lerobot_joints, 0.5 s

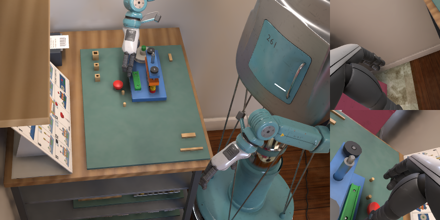R joints -8 64 -7 92 96 -49 -58, 370 -423 908, 2 2 -100, 69 72 3, 75, tips 15 -3 126, 20 97 127, 4 77 122. L joints 0 6 -25 120 -12 -81 25, 390 124 921, 0 0 -100, -100 0 0, 96, tips 15 12 123, 21 -106 124, 4 -106 125. Torso joints 429. Base. Camera 1028 626 2105, -41 -51 -76, -83 55 8
{"right_j1.pos": -7.9, "right_j2.pos": 63.7, "right_j3.pos": -6.7, "right_j4.pos": 91.7, "right_j5.pos": 96.1, "right_j6.pos": -48.6, "right_j7.pos": -58.4, "right_grip.pos": 78, "right_thumb_x.pos": 15.1, "right_thumb_y.pos": -2.5, "right_thumb_z.pos": 125.6, "right_index_x.pos": 19.7, "right_index_y.pos": 97.2, "right_index_z.pos": 126.6, "right_middle_x.pos": 3.6, "right_middle_y.pos": 76.8, "right_middle_z.pos": 122.3, "left_j1.pos": 0.0, "left_j2.pos": 5.7, "left_j3.pos": -25.1, "left_j4.pos": 119.5, "left_j5.pos": -11.8, "left_j6.pos": -81.0, "left_j7.pos": 24.9, "left_grip.pos": 100, "left_thumb_x.pos": 15.2, "left_thumb_y.pos": 11.9, "left_thumb_z.pos": 123.1, "left_index_x.pos": 21.2, "left_index_y.pos": -105.6, "left_index_z.pos": 124.3, "left_middle_x.pos": 4.1, "left_middle_y.pos": -106.2, "left_middle_z.pos": 125.3, "t1.pos": 428.8, "forward.pos": 0.0, "left.pos": 0.0, "turn_left.pos": 0.0}

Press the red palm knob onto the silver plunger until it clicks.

{"right_j1.pos": -5.7, "right_j2.pos": 62.5, "right_j3.pos": -7.9, "right_j4.pos": 89.7, "right_j5.pos": 95.8, "right_j6.pos": -49.4, "right_j7.pos": -59.5, "right_grip.pos": 100, "right_thumb_x.pos": 15.0, "right_thumb_y.pos": -10.3, "right_thumb_z.pos": 123.8, "right_index_x.pos": 23.9, "right_index_y.pos": 102.6, "right_index_z.pos": 124.7, "right_middle_x.pos": 6.5, "right_middle_y.pos": 103.1, "right_middle_z.pos": 125.0, "left_j1.pos": 0.1, "left_j2.pos": 5.7, "left_j3.pos": -25.1, "left_j4.pos": 119.5, "left_j5.pos": -11.8, "left_j6.pos": -81.0, "left_j7.pos": 24.9, "left_grip.pos": 100, "left_thumb_x.pos": 15.1, "left_thumb_y.pos": 11.9, "left_thumb_z.pos": 123.1, "left_index_x.pos": 21.2, "left_index_y.pos": -105.6, "left_index_z.pos": 124.3, "left_middle_x.pos": 4.1, "left_middle_y.pos": -106.1, "left_middle_z.pos": 125.3, "t1.pos": 428.8, "forward.pos": 0.0, "left.pos": 0.2, "turn_left.pos": 0.0}
